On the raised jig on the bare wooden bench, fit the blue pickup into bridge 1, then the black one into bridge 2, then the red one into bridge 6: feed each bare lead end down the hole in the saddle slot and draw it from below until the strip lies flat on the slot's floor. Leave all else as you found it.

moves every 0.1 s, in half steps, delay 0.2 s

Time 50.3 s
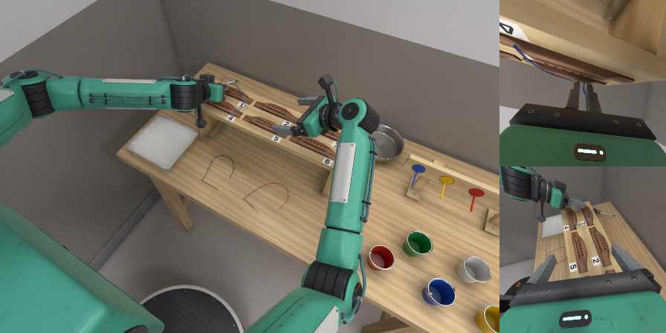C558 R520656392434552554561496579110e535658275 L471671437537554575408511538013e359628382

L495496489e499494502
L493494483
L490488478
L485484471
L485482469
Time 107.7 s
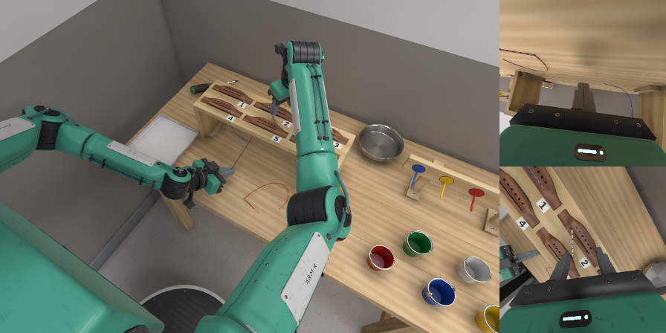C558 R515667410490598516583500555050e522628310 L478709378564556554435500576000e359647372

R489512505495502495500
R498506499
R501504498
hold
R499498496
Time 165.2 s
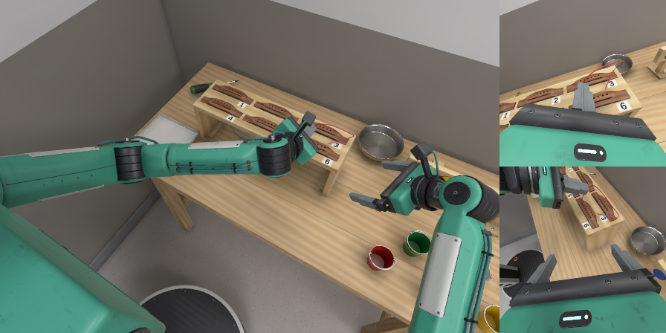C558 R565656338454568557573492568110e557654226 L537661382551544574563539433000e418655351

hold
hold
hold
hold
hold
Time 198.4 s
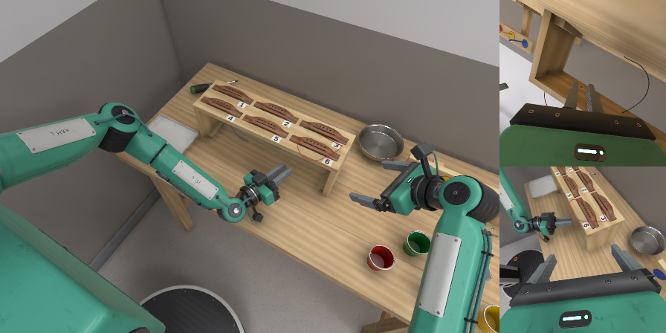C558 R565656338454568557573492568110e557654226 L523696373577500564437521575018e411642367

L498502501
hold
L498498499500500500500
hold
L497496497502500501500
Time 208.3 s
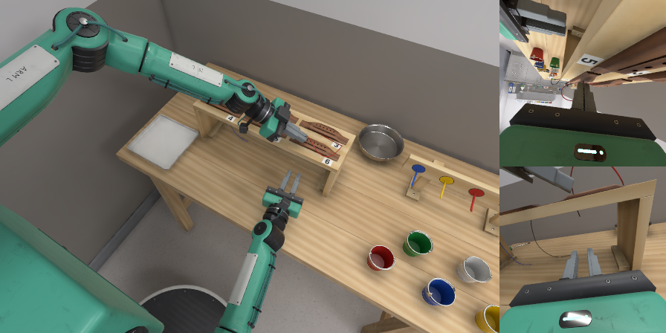C558 R528699370539500592592500461018e475690231 L533671381581555480527496596000e409593384

hold
R501490504501500498500
R505480509505500496500
R509466518510500497500
R511456524513498494500
R515452529515498494500
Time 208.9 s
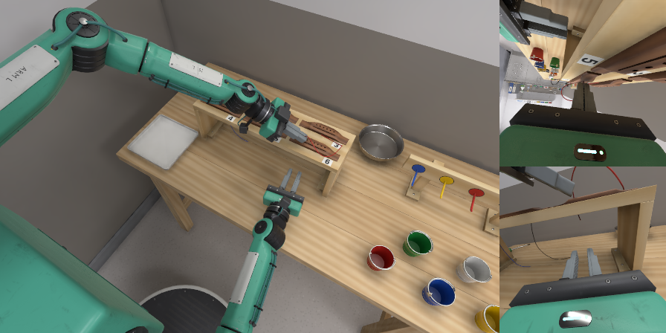C558 R529697371539498592592500461018e477690232 L533671381581555480527496596000e409593384

R515454531513500494500
R513464532509500495500
R510472526508500498500
R508482521
R506488515502500499500
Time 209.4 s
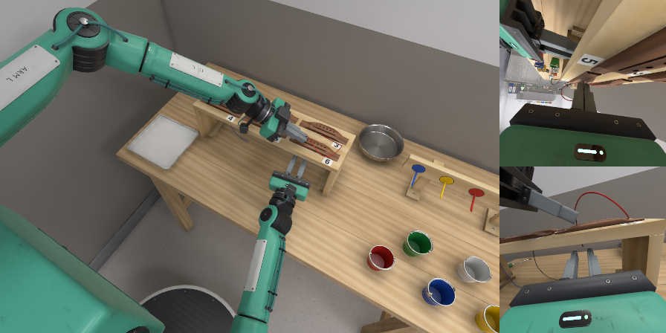C558 R533685380538485591592500462018e490689239 L534671381581555480527496596000e409593384

R505490511
R502496506502500499500
hold
R499496498
hold
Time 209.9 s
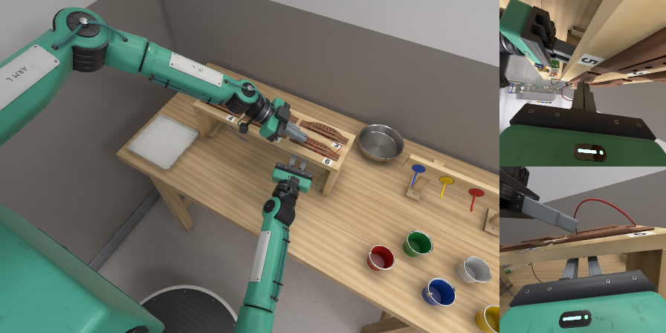C558 R534683384538483591592500462018e493688242 L533671381581555480527496596000e409593384

hold
hold
hold
R498498499499500498497
R498498499499500498496
R499498498500500500500
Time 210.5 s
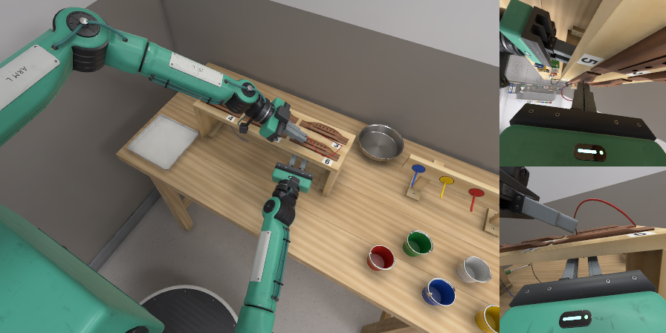C558 R534682384538483591592500462015e492688242 L534671381581555480527496596000e409593384

R499498498500500500497
hold
R499498498500500500497
hold
R498498499500500500497
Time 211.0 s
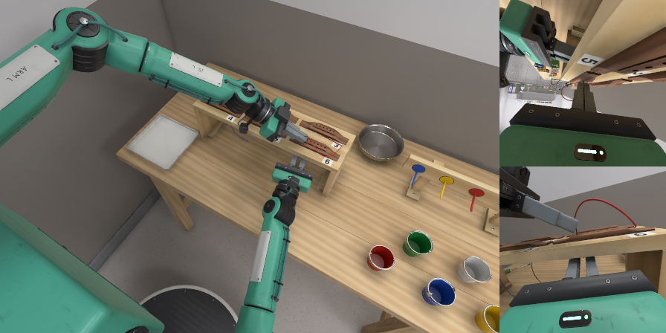C558 R535683384538483591592499462007e492688242 L534671381581555480527496596000e409593384

hold
hold
L499498498500500500515
hold
hold
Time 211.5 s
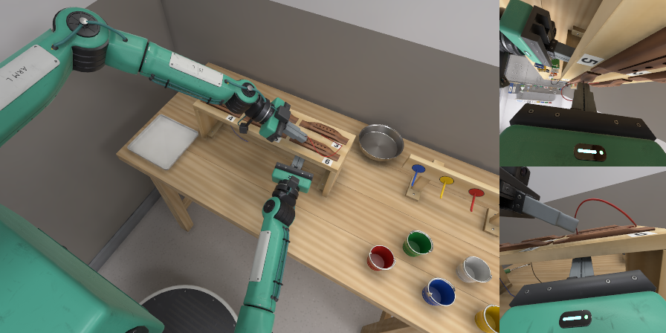C558 R534683384538483591592499462000e492688242 L534671381581555480527496596005e409593384

hold
R499500498 L496496499
R499502498 L494496500
R499510498 L488496501
R496522495497500503500 L480492502
R495534489491500505500 L472486504
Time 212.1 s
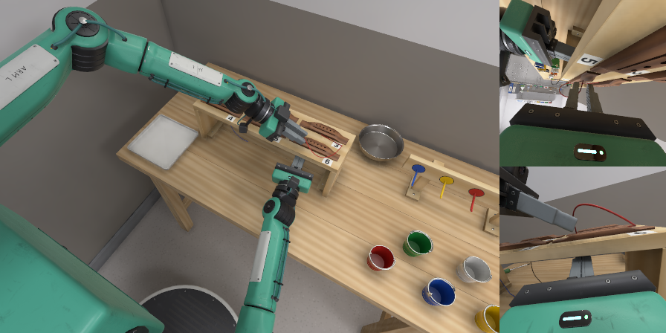C558 R534683384538483591592499462000e493688242 L533670381581555480527496596016e408592384

R491546482485500506500 L462480507
R488550474481498507500 L457474508500500500535
R486544465477494507500 L453468509
R484536452473492508500e457504494 L457466508e463470509
R481526441473488508500e404498484 L463468509e471472506
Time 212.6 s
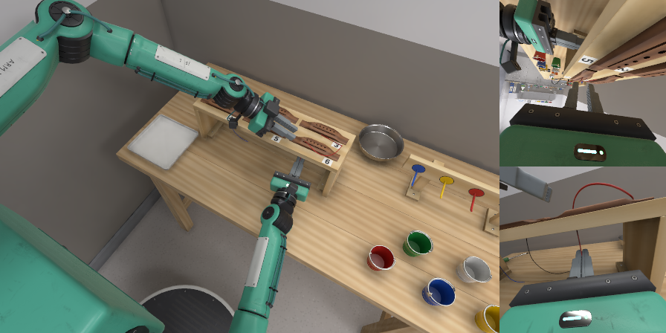C558 R533695379537497593593500463000e482689238 L524666383581555480527496596039e398586387

R482528422465486508500e387496482 L473478506e476482505
R476516424471484506500 L480484502e484492502
R482512430473484506500 L490490501e496496501
R482514430473484506500e489500462 L498496499
R482514430473484506500e499502461
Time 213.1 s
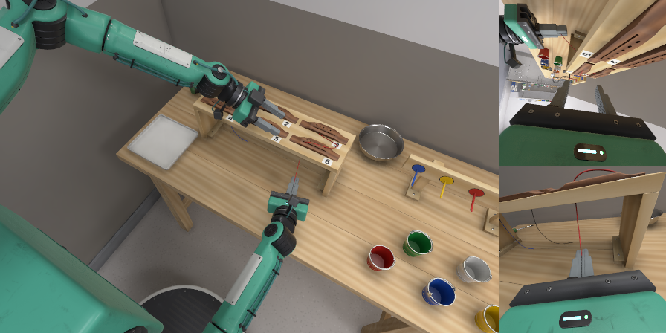C558 R527702362525524594597497475000e462688231 L515659386581555480527496596051e392581389

R482512428473484506500
R481508433474484505500
R483508440477486507500
R487508454481488505500
R491504469488492503500
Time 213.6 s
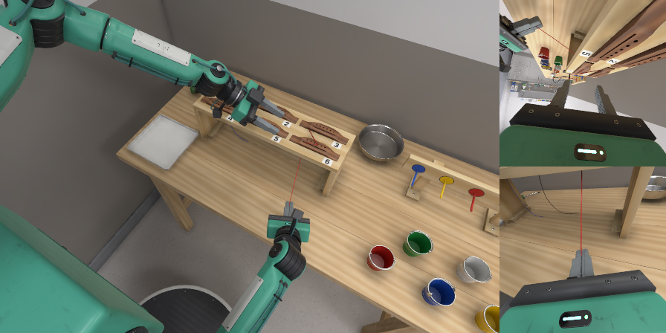C558 R522706343509549587600498491000e462688219 L515659385581555480527496596051e391581389

R495502483494496500500
hold
hold
hold
hold
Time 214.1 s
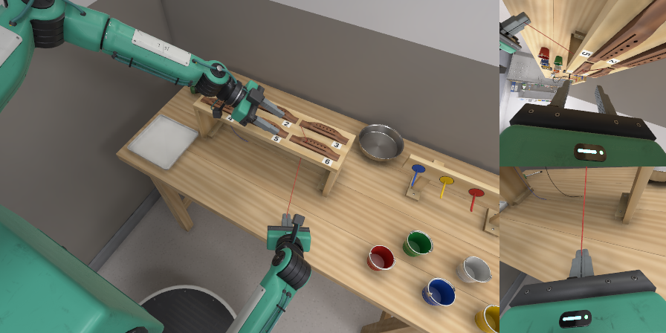C558 R520707338504556583600500495000e463688217 L515659386581555480527496596051e392581389

hold
R499498498 L501498496
hold
hold
hold
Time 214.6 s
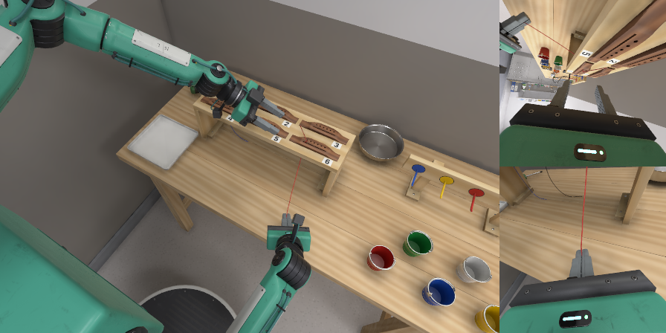C558 R520707338504556583600500495000e463688217 L515659385581555480527496596051e392581389

hold
hold
hold
hold
hold
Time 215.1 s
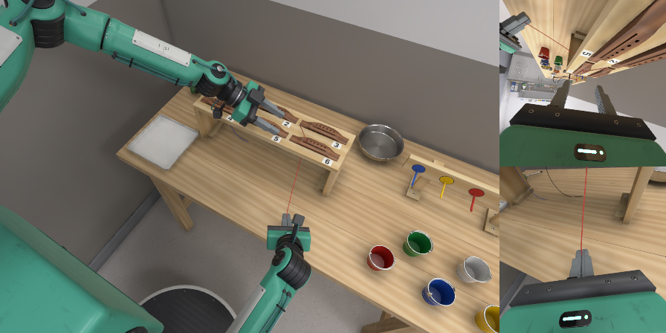C558 R520707338504556583600500495000e463688217 L515659385581555480527496596051e392581389

hold
hold
hold
hold
hold
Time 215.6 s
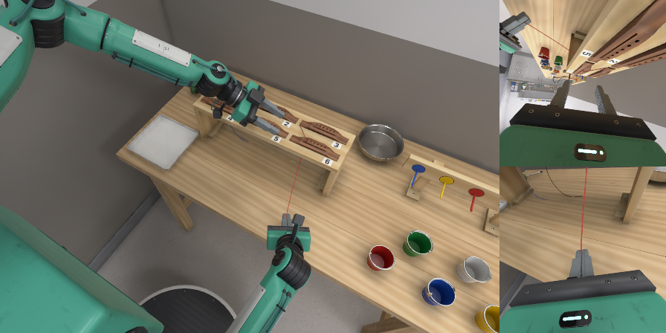C558 R520707338504556583600500495000e463688217 L515659385581555480527496596051e392581389

L505500496499494498500
R499500496 L513504494498488499500
R498500494 L522512490497478497500
R498500494 L534516488497466497500
R498500494 L544522485495458495500
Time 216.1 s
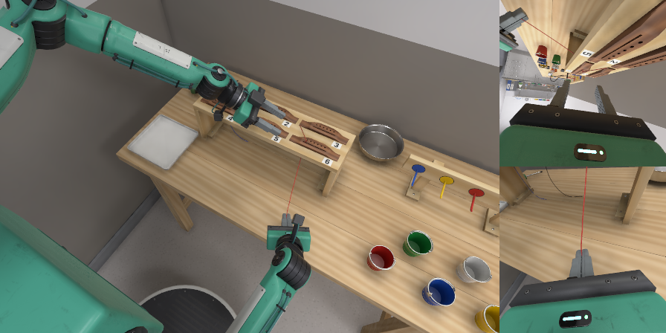C558 R520707337504556583600500495000e463688217 L518660385583554485520497598051e393583388

L548524484495454495500
L542522488495454495500e544542487
Re508502500 L537518490496462495500e542544486
L523514491497474497500e532534489
L513508494498482499500e523524491
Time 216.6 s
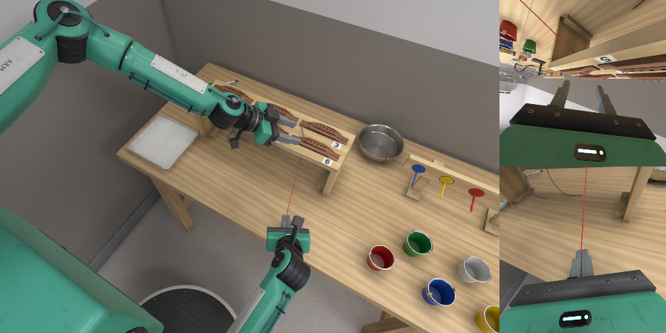C558 R520707337504556583600500495000e463687216 L529667381585551516481502598051e405592385

L506498498e509510495
Re503500503 Le506504498
hold
hold
L499496498
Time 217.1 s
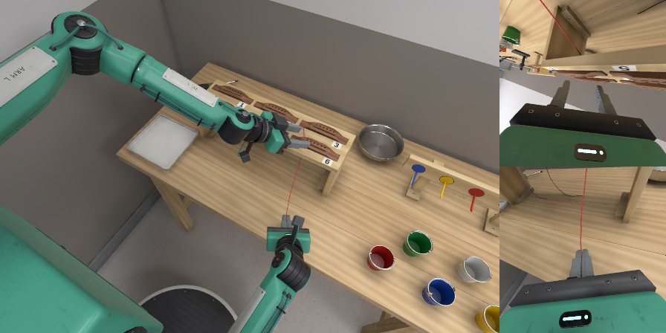C558 R520708337504556583600500495000e463688215 L532669381583550524470504595051e407595384

hold
hold
hold
hold
hold
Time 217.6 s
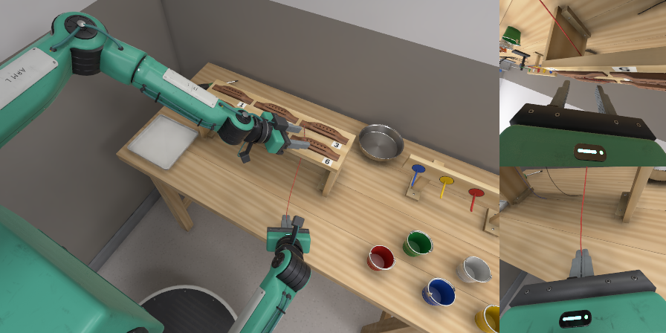C558 R520707337504556583600500495000e463688216 L532668381583550524470504595051e407595384

L502502499
R499500496 L504504501
L506508500500502500500
R499500496 L508510500
L506508498500502500500
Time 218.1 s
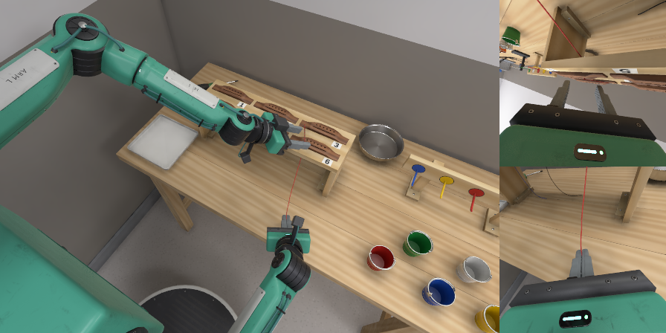C558 R520708336504556583600500495000e463688215 L533669381583550524470504595051e408596384

L503502497500504500500
L505500495500512500500
L509498493500522500500
L510498493500528500500
L510498491499528498500
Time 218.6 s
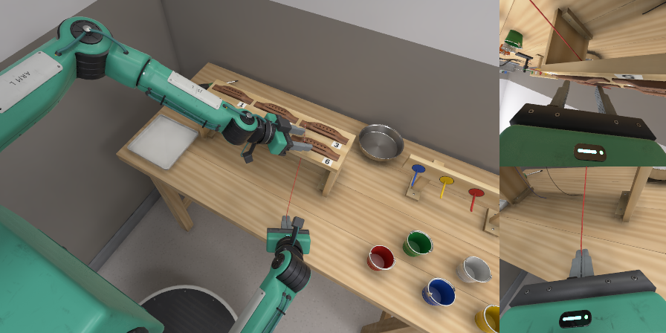C558 R520708336504556583600500495000e463688215 L535671380585550517478504597051e409597383

L505498490499524498500
L502500493500518500500
hold
hold
hold
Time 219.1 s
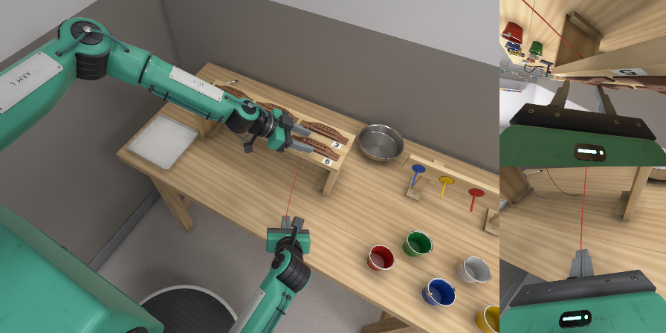C558 R520708336504556583600500495000e463688215 L537671379587550499499504600051e409597383

hold
L499500498
L499502498
L499502498
R499498496
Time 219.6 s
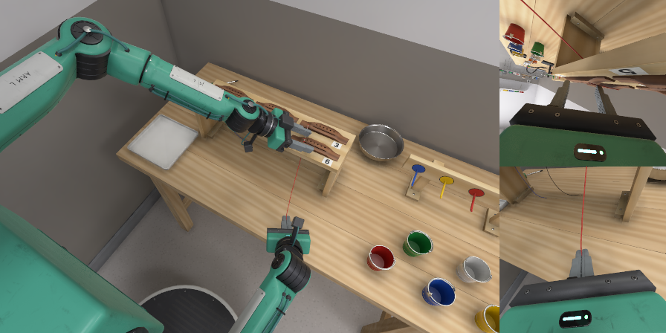C558 R520708336504556583600500495000e463688215 L537672379587550499499504600051e409598383

hold
hold
hold
L498496499
L498492499
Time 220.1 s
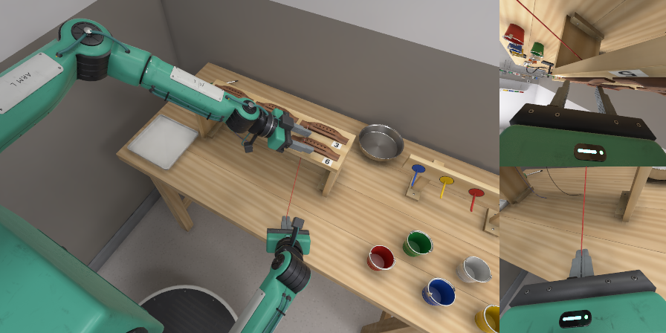C558 R520708336504556583600500495000e463688215 L538672379587550499499503600051e409598383

R498498499 L492490502500498500500
L487490504
L483494505500496500500
L483500507
L490504503500498500500
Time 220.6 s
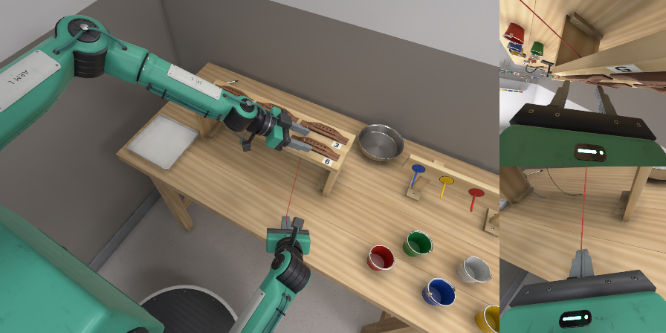C558 R520708336504556583600500495000e463688215 L535670380587550501497504600051e407596384

L498504499
L501502498500502500500
L503500495502504499500
L504498493502508499500
L506498492500512500500
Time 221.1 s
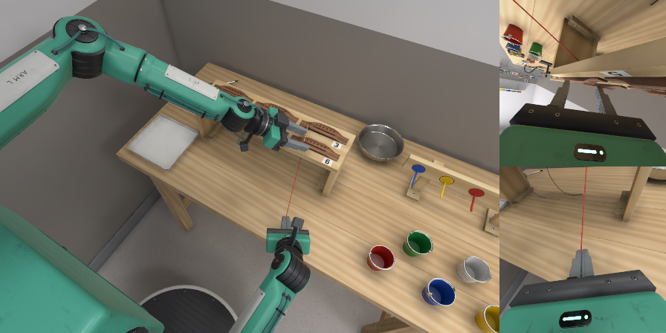C558 R520708336504556583600500495000e463688215 L535672380587550500498503600051e406598384

L506498492500512500500
L505500495500508500500
L503502495498504501500
hold
hold
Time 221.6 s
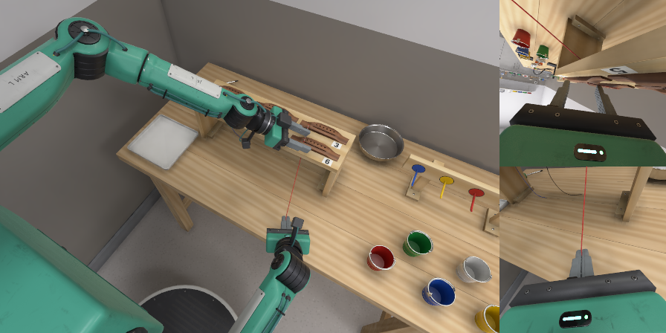C558 R520708336504556583600500495000e463688215 L536671379586550493506503600051e408598384

L498494501500498500500
L501490502500492500500
L504488507498472501500
L507490510496454501500
L508492514497442503500
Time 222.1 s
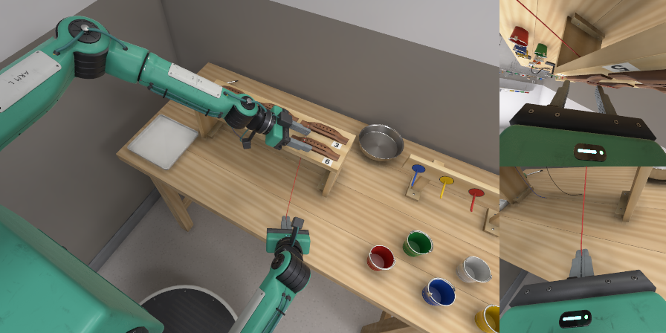C558 R520708336504556583600500495000e463688215 L537670380587550501496504600051e409596384

L507496517495436504500
L507498519495434504500
L507498523497432503500e560516468
L505496526497432503500e562522463
L501498525497434503500e563522459
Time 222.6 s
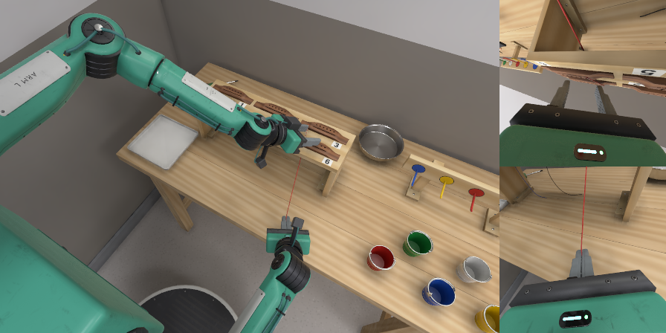C558 R520708336504556583600500495000e463688215 L539669385571553547441508580051e422594378

L499496519497446503500e557516461
L499496511498462501500
L497496505500480500500
L496500501
R498498501
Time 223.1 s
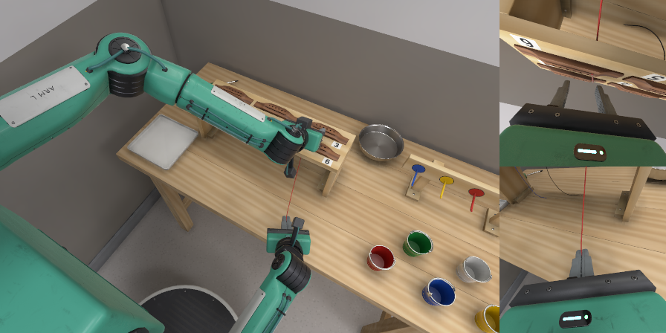C558 R520708336504556583600500495000e463688215 L540669390544556570413509548051e433598369

hold
hold
L499502498
L499506498
L499510498
L499512498
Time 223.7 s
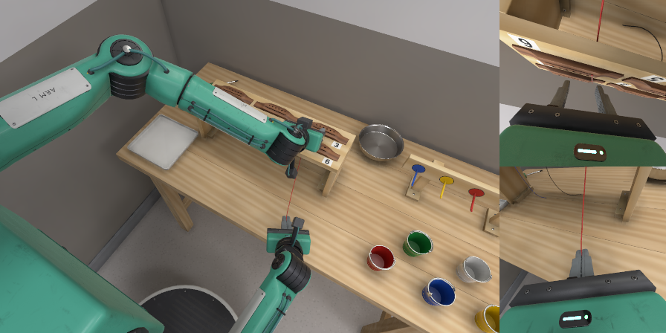C558 R520708336504556583600500495000e463688215 L540670390544556571413508548051e434599369

L503508495
L506502492
L506496492500504500500
L504494493500508500500
R498498499 L502494493500512500500
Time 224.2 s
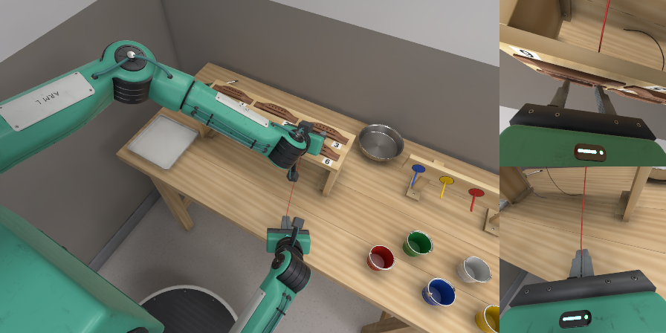C558 R520708336504556583600500495000e463688215 L541672389544556571413508548051e435601368

L504494493500516500500
L505496488499526498500
L506498486499534498500
L504496486500536500500
L506496484500538500500
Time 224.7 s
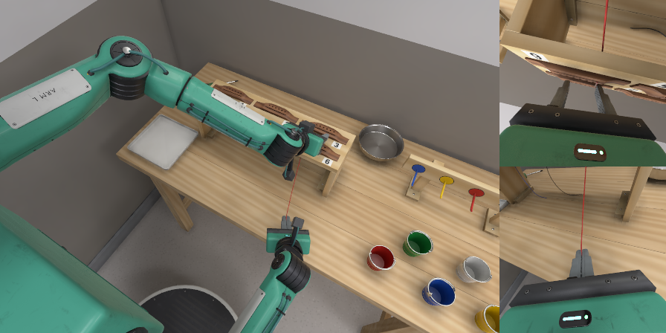C558 R520708336504556583600500495000e463688215 L543672387556556561423509563051e430599372

L504498484500540500500
L504498484500540500500
L504498484499542498500
L504498484499542498500
L503496482500540500500
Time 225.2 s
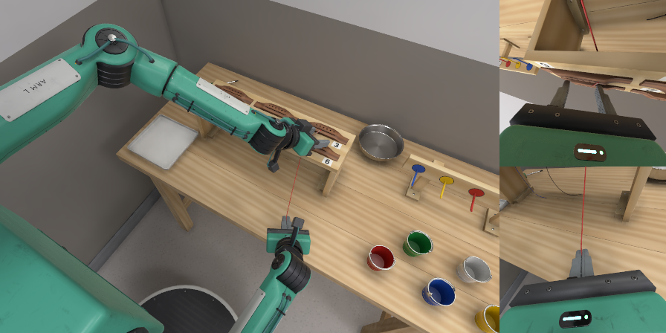C558 R520708336504556583600500495000e463688215 L545672383575556536451508587051e423596377

L504496484500538500500
L502498487500532500500
L500498492500522500500
L498498494500512500500
hold
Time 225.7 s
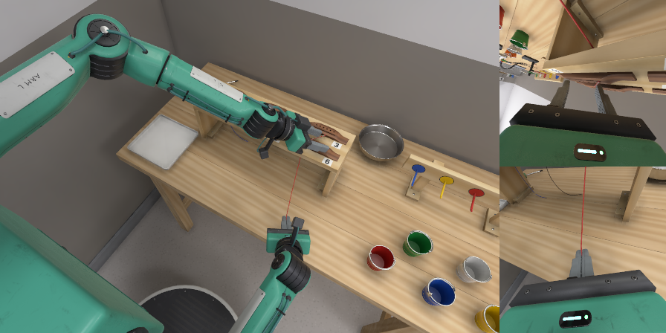C558 R520708336504556583600500495000e463688215 L547672379583556509484508598051e422592377

hold
hold
L499498498
L499498496502506499500
L500496492502516499500
L499496488502526499500
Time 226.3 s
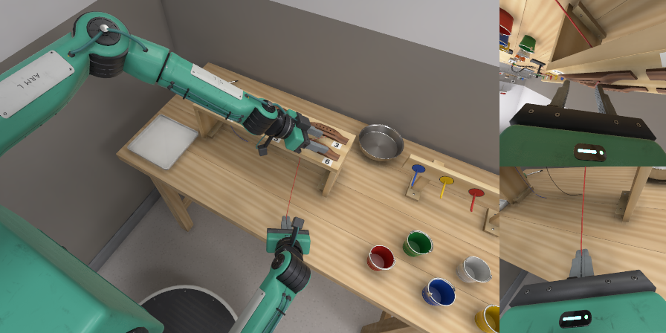C558 R520708336504556583600500495000e463688215 L547672378583556506488508599051e422591377

L496496485504532501500
L493498483504534501500
L491496484504532499500
L487498483504532499500
L485498484502534499500
